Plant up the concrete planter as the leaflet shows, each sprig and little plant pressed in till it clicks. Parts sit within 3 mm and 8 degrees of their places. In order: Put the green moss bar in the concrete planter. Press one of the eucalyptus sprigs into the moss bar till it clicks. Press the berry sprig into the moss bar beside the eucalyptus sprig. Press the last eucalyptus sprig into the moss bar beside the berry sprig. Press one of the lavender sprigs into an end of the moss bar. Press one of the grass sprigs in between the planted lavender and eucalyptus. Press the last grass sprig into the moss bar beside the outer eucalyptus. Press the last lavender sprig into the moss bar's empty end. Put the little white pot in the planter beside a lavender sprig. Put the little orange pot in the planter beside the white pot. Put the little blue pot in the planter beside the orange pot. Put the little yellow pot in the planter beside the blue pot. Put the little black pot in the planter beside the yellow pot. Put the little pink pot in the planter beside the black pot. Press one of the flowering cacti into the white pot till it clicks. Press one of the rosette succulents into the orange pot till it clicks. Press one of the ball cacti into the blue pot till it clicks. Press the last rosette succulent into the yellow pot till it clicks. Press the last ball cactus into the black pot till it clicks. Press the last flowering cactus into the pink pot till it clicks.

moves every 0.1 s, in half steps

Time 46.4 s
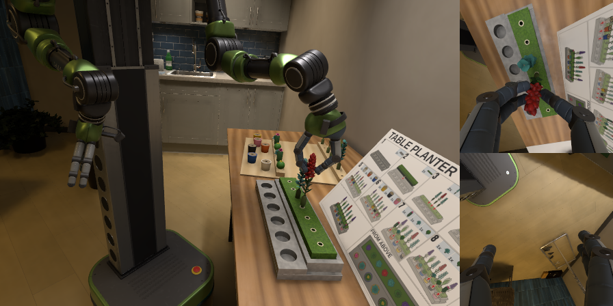C524 R409587394482593469540478411126t500425646i512574647m488574647e363500447 L557572391495600503593505465015t500514645i512482646m488482646e496512468

L498512502
L498512502
L498514502
L498514502
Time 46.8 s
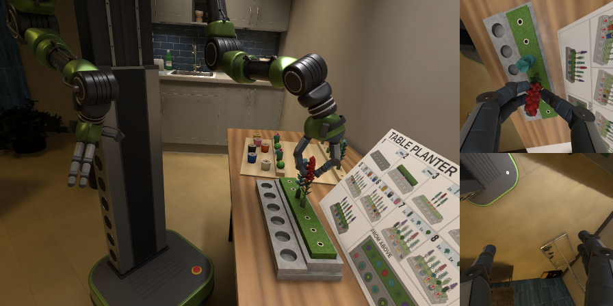C524 R409587394482593469540478411126t500425646i512574647m488574647e363500447 L557573390495600502593505464015t500514645i512482646m488482646e496512468

L498516502
L498520502
L500524504
L500500502500500500500
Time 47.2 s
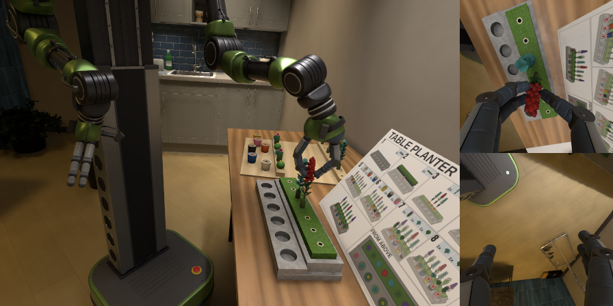C524 R408587395482593469540478411126t500425646i512574647m488574647e363500447 L557574390496600502593505464015t500514644i512482646m488483646e497511467

Lt500478489i500517494
hold
hold
hold
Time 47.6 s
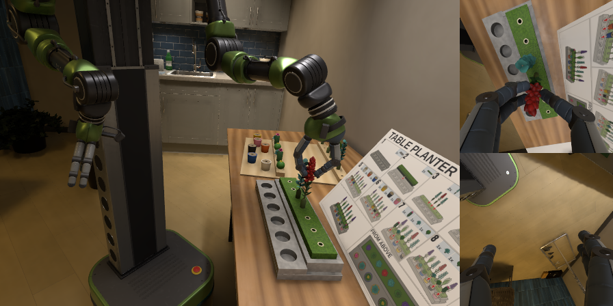C524 R409587394482593469540478411126t500425646i512574647m488574647e363500447 L557574390496600502593505464015t500514644i512482646m488482646e496512468

L498500502500500500500
Lt500483492i500514495m500515495
L498498504t500493497i500506498m500506498
L500496504t500501500i500499500m500499500
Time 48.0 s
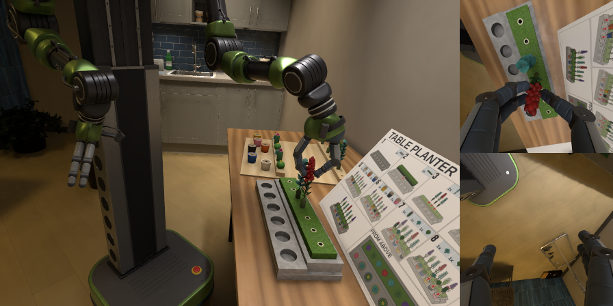C524 R409587395482593469540478411126t500425646i512574647m488574647e363500447 L557574390495600502593505464016t500514644i512481646m488482646e496512468

L500476504t500502500i500498500m500498500
L500452502t500503500i500497500m500497500
L500422504500498498500t500503500i500496500m500496500
L504406510t500513500i500489500m500489499
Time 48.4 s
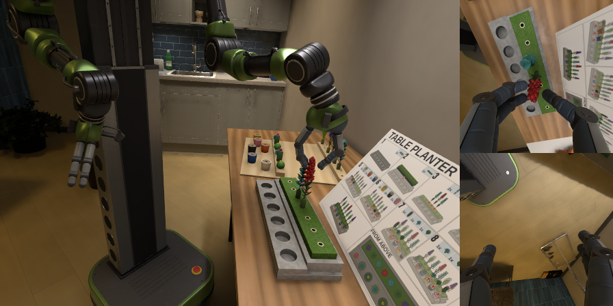C524 R409587394482593469540478411126t500425646i512574647m488574647e363500447 L558566391496600502593504465024t500519645i512477646m488478647e496512468

L520420534500490498500t500517501i500486501m500486500
L542446564500480498500i500490500m500489500
L562478592500470498500t500508500
L576502608500464498500t500504500
